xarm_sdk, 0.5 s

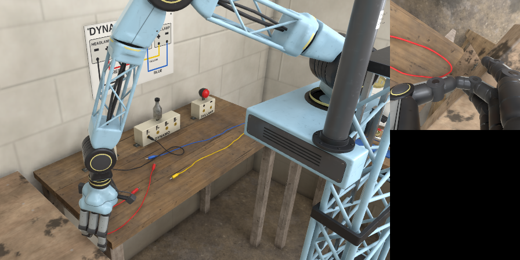R 401 564 897, 9 3 -100, -61 79 -3, 0, tips 0 -9 153, 30 59 186, 0 7 158, -30 25 184. Base. Camera -370 865 1692, 66 -56 -50, -64 -77 3
arm.set_servo_cartesian([401.0, 564.3, 897.0, -178.2, 5.2, -141.9])
arm.set_gripper_position(0)
arm.move_thumb(0.0, -9.1, 152.7)
arm.move_index(30.3, 59.1, 186.2)
arm.move_middle(0.0, 6.8, 157.6)
arm.move_ring(-30.3, 24.9, 183.8)
base.move(0.0, 0.0, 0.0)

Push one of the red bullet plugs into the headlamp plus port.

arm.set_servo_cartesian([391.6, 589.7, 891.9, -179.7, 5.2, -142.0])
arm.set_gripper_position(9)
arm.move_thumb(0.0, -13.6, 154.9)
arm.move_index(30.3, 94.7, 176.0)
arm.move_middle(0.0, 11.0, 161.0)
arm.move_ring(-30.3, 94.9, 175.7)
